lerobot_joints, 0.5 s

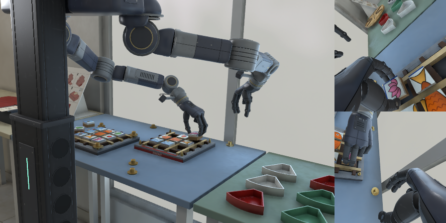R joints 49 81 -95 50 121 -64 -70, 605 -311 173, 0 0 -100, 49 87 0, 50, tips 15 14 125, 24 78 125, 7 79 126, -10 40 66, -21 39 60. L joints 1 60 -81 49 96 -44 -61, 528 -139 68, 10 -11 -99, 1 99 -11, 40, tips 14 -18 125, 23 -74 125, 6 -74 126, -10 -43 56, -22 -42 51. Torso joints 652. Base. Camera -691 -883 491, 78 58 -23, 60 -80 2
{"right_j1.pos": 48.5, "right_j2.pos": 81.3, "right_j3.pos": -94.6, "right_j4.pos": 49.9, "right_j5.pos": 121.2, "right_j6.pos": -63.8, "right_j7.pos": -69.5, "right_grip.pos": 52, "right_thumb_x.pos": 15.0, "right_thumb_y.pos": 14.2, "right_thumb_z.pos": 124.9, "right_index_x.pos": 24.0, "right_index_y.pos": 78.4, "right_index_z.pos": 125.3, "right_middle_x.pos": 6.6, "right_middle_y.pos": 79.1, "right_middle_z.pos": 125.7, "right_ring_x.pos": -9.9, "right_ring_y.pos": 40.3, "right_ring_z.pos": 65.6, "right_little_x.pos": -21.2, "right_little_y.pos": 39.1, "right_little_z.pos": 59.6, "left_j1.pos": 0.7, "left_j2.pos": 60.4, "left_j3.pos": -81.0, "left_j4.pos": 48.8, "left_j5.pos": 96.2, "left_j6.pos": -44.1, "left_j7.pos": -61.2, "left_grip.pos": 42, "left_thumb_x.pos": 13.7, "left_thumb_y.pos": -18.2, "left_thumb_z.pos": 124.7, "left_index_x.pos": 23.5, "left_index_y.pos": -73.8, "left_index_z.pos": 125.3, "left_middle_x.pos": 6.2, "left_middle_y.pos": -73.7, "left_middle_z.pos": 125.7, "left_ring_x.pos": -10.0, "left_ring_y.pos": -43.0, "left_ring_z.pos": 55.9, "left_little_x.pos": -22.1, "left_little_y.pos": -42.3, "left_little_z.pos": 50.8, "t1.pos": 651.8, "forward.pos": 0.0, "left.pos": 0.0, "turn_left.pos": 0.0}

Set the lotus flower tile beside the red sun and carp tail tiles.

{"right_j1.pos": 48.5, "right_j2.pos": 81.3, "right_j3.pos": -94.5, "right_j4.pos": 49.8, "right_j5.pos": 121.2, "right_j6.pos": -63.8, "right_j7.pos": -69.6, "right_grip.pos": 52, "right_thumb_x.pos": 14.3, "right_thumb_y.pos": 13.8, "right_thumb_z.pos": 124.9, "right_index_x.pos": 24.0, "right_index_y.pos": 79.1, "right_index_z.pos": 125.3, "right_middle_x.pos": 6.6, "right_middle_y.pos": 79.1, "right_middle_z.pos": 125.7, "right_ring_x.pos": -10.0, "right_ring_y.pos": 40.5, "right_ring_z.pos": 65.6, "right_little_x.pos": -20.8, "right_little_y.pos": 39.0, "right_little_z.pos": 60.0, "left_j1.pos": 0.9, "left_j2.pos": 60.2, "left_j3.pos": -81.0, "left_j4.pos": 48.7, "left_j5.pos": 96.2, "left_j6.pos": -43.9, "left_j7.pos": -61.8, "left_grip.pos": 27, "left_thumb_x.pos": 14.6, "left_thumb_y.pos": -27.8, "left_thumb_z.pos": 123.4, "left_index_x.pos": 23.0, "left_index_y.pos": -69.8, "left_index_z.pos": 124.5, "left_middle_x.pos": 6.3, "left_middle_y.pos": -68.6, "left_middle_z.pos": 124.0, "left_ring_x.pos": -10.1, "left_ring_y.pos": -43.2, "left_ring_z.pos": 55.8, "left_little_x.pos": -21.8, "left_little_y.pos": -42.3, "left_little_z.pos": 50.7, "t1.pos": 651.8, "forward.pos": 0.0, "left.pos": 0.1, "turn_left.pos": 0.0}
